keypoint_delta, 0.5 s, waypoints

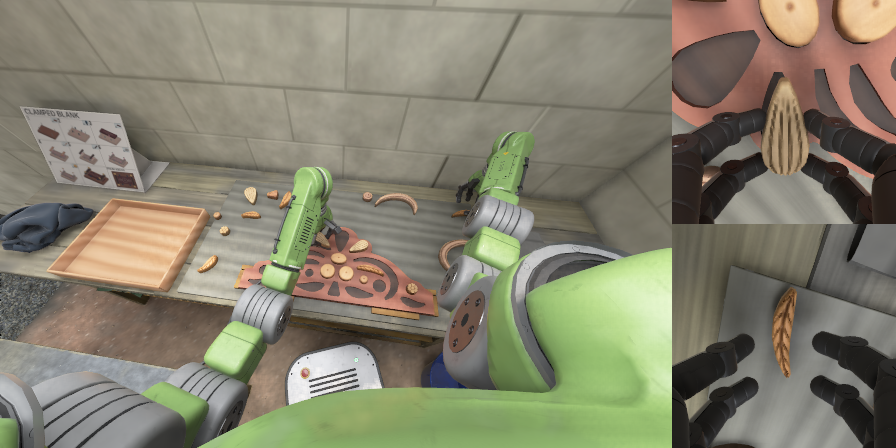R 485 647 520, -1 100 -1, 18 -1 -98, 40, tips 18 -28 146, 18 28 147, -18 28 147, -18 -28 147. L -58 649 385, -1 100 0, -68 -1 -73, 23, tips 19 20 146, 18 -19 146, -18 -18 146, -18 20 146. Base. Camera 724, 0 83 56, 100 0 0

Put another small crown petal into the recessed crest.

R505501503503499496501499505t500500500i500500500m500500500r500500500 L504501501513499512491499491t499491497i500513495m500513495r500486495 B500500500
